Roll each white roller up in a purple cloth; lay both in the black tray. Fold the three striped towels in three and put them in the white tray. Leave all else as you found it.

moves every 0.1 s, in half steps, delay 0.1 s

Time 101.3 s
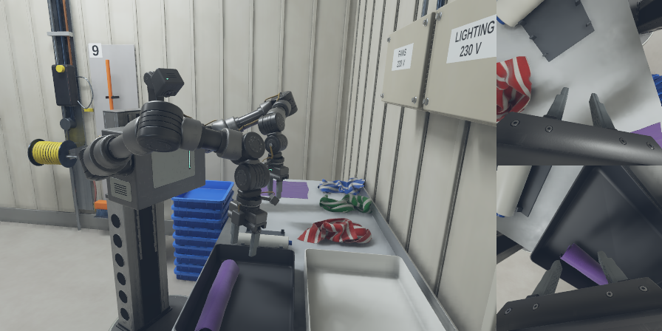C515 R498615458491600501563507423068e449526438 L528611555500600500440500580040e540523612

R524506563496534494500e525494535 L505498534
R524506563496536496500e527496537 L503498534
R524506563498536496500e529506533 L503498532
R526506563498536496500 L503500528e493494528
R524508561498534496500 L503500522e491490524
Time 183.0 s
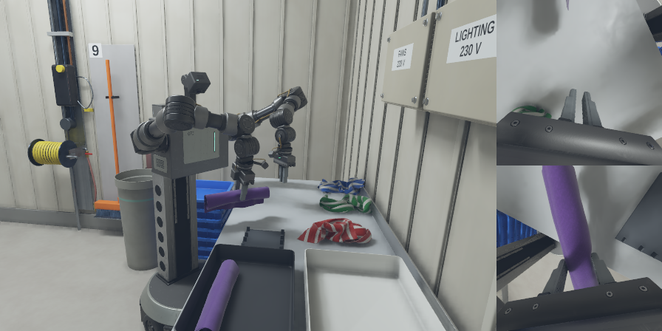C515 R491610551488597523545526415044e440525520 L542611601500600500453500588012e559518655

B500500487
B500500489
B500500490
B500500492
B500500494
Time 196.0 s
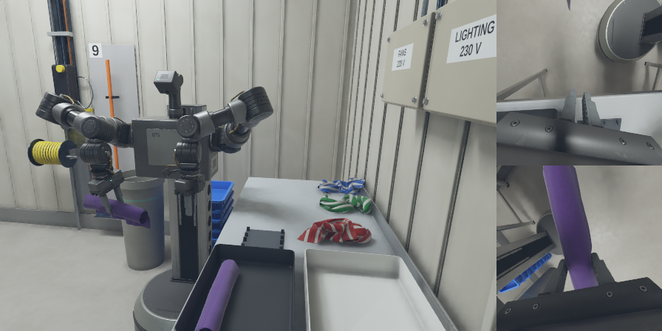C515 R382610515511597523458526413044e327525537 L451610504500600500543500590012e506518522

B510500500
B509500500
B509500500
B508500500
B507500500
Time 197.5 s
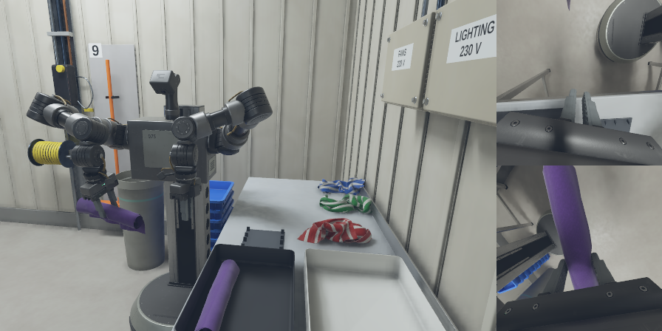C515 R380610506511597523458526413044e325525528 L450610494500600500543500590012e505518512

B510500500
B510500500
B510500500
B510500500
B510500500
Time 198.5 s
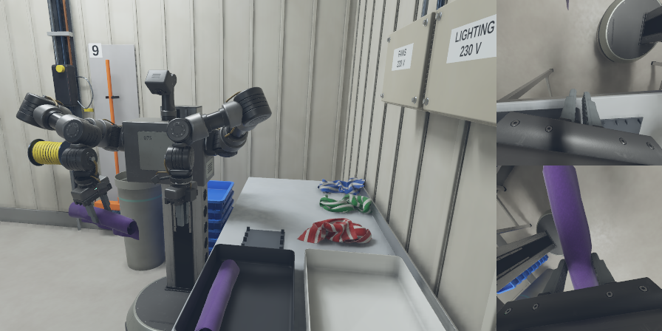C515 R379610496511597523458526413044e324525518 L449610485500600500543500590012e503518503

B504500500
hold
hold
B501500500
B503500500
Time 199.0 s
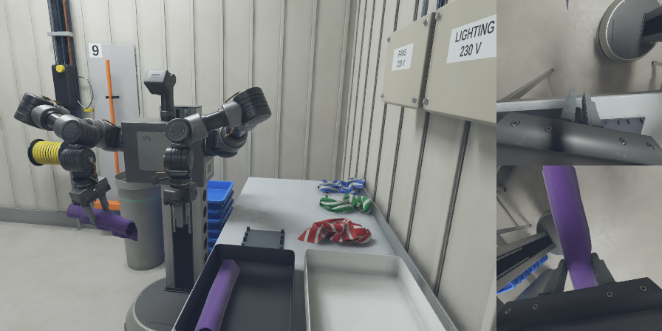C515 R379610495511597523458526413044e324525517 L448610483500600500543500590012e503518502

B505500500
B507500500
B508500500
B509500500
B509500500
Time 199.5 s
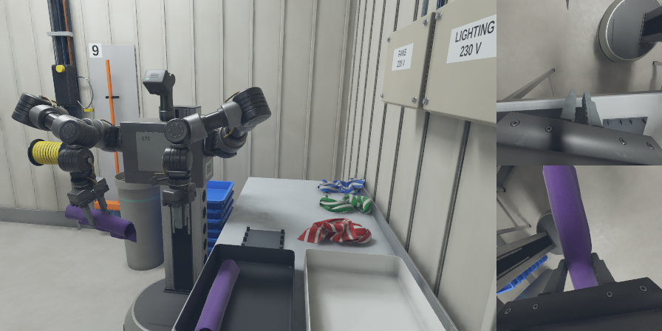C515 R378610491511597523458526413044e323525513 L448610480500600500543500590012e502518498

B510500500
B510500500
B511500500
B510500500
B510500500
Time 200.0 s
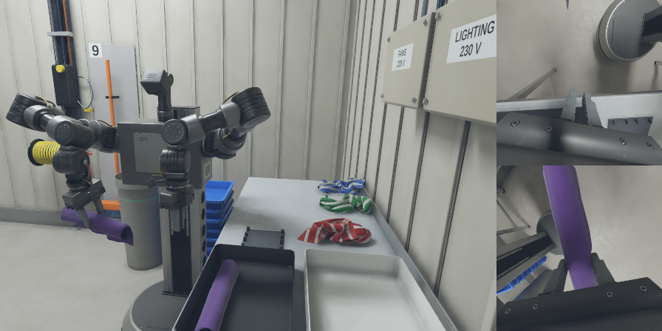C515 R377610486511597523458526413044e322525508 L447610475500600500543500590012e502518493

B509500500
B508500500
B506500500
B505500500
B503500500
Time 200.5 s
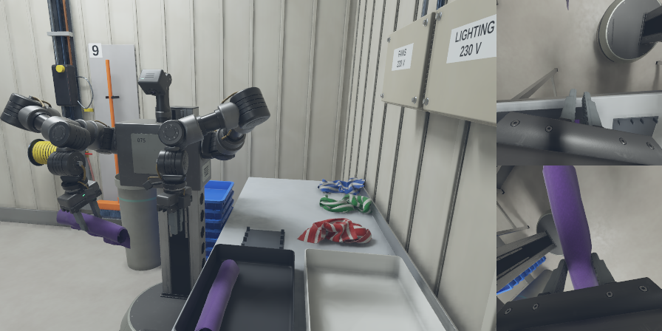C515 R377610482511597523458526413044e322525504 L446610471500600500543500590012e501518489

hold
B501500500
B502500500
B504500500
B505500500
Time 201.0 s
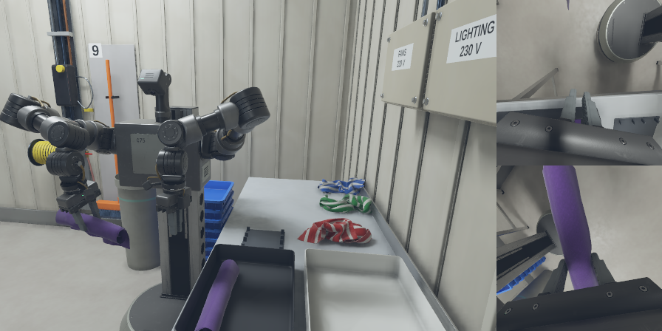C515 R377610481511597523458526413044e322525503 L446610470500600500543500590012e501518488

B506500500
B507500500
B509500500
B510500500
B510500500
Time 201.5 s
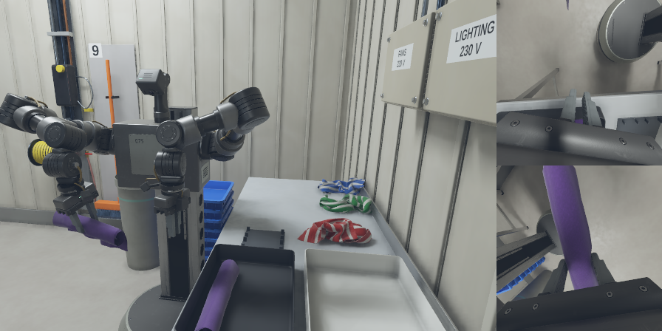C515 R376610477511597523458526413044e321525499 L446610466500600500543500590012e500518483

B510500501
B510500501
B510500500
B509500500
B508500500
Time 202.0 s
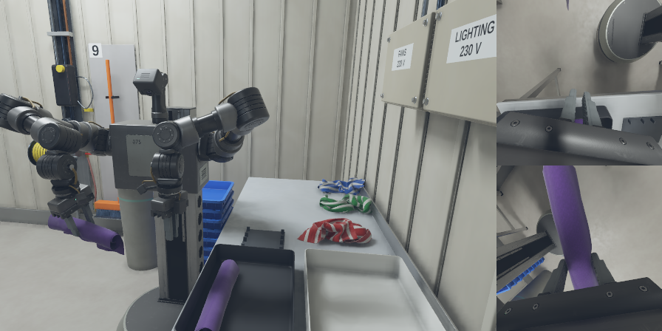C515 R375610472511597523458526413044e320525493 L445610460500600500543500590012e500518478

B507500500
B505500500
B503500500
hold
hold
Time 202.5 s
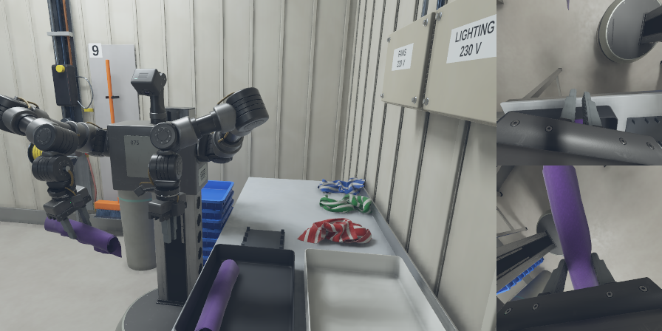C515 R375610469511597523458526413044e320525491 L445610458500600500543500590012e499518476

hold
hold
hold
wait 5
B500500502
B500500505
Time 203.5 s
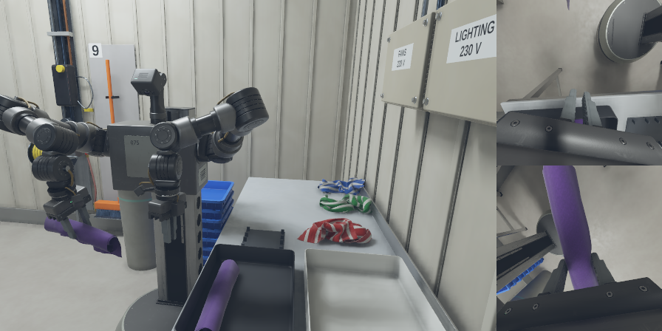C515 R375610469511597523458526413044e320525491 L445610458500600500543500590012e499518476

B500500508
B500500510
B500500512
B500500513
B500500515
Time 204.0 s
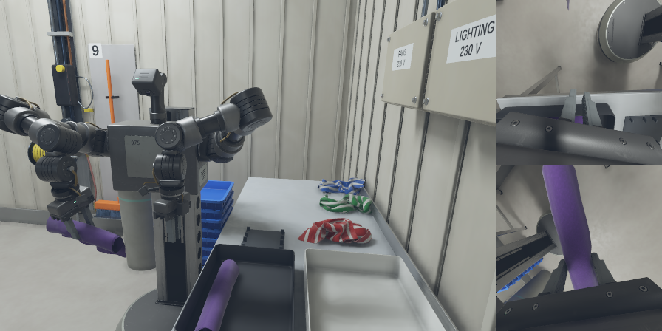C515 R379610468510597524461526411044e324525488 L449610459500600500540500592012e503518480

B500500516
B500500517
B500500517
B500500517
B500500517
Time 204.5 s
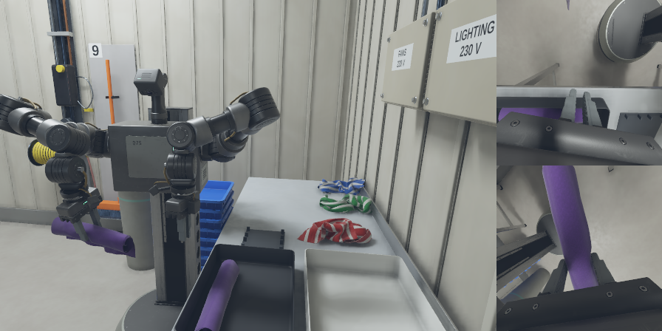C515 R386610466509597524467526409044e330525482 L456610461500600500534500594012e510518485

B500500517
B500500516
B500500514
B500500513
B500500511
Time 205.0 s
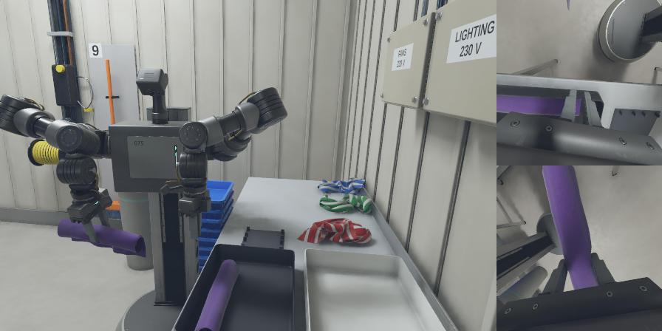C515 R393610465507597525472526407044e336525478 L463610464500600500529500596012e515518491

B500500509
B500500507
B500500505
hold
B500500501
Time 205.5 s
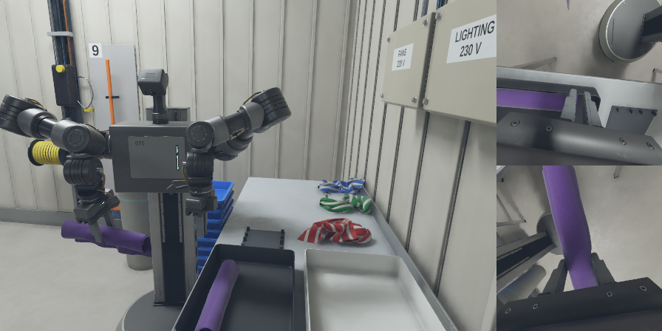C515 R396610464506597525475526407044e338525476 L467610466500600500526500597012e517518494

B500500502
B500500505
B500500508
B500500510
B500500512
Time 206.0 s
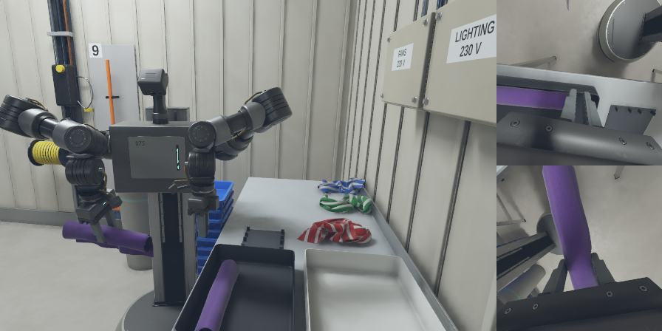C515 R398610464506597525477526406044e340525475 L469610467500600500524500597012e519518496

B500500514
B500500515
B500500515
B500500517
B500500517
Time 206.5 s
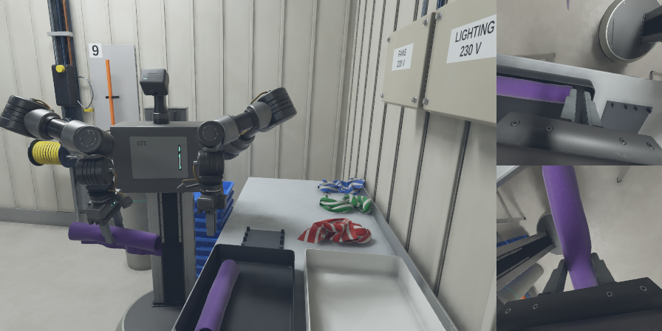C515 R405610463505597525482526405044e347525471 L475610470500600500519500598012e524518502

B500500517
B500500517
B500500517
B500500515
B500500514
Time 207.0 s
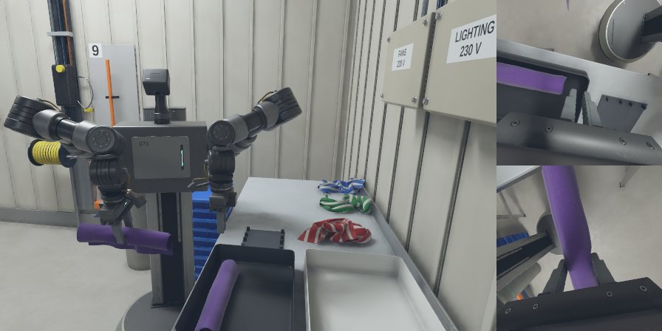C515 R412610463503597526488526404044e354525467 L482610474500600500513500599012e528518509

B500500512
B500500510
B500500508
B500500507
hold
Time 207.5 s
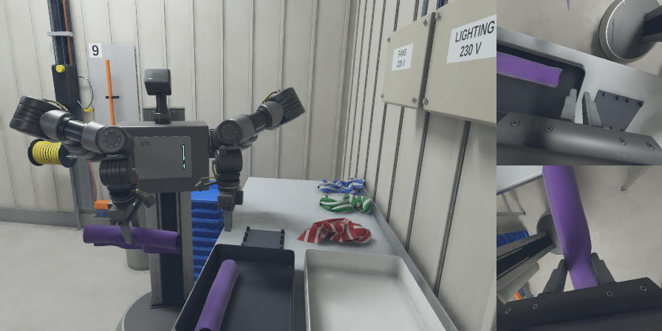C515 R417610463502597526491526404044e358525465 L486610477500600500509500600012e531518514

B500500502
B500500502
B500500503
B500500505
B500500508
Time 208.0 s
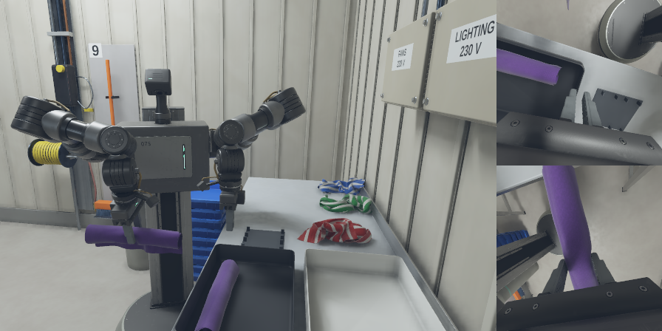C515 R418610463502597526492526404044e359525464 L487610478500600500508500600012e532518515

B500500511
B500500513
B500500514
B500500515
B500500516
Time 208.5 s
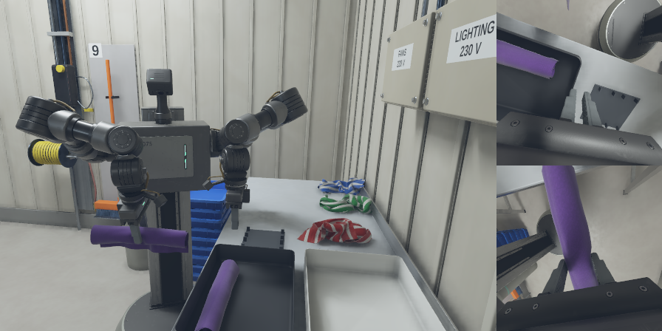C515 R424610464501597526497526403044e365525462 L492610481500600500503500600012e535518521

B500500517
B500500518
B500500517
B500500516
B500500516
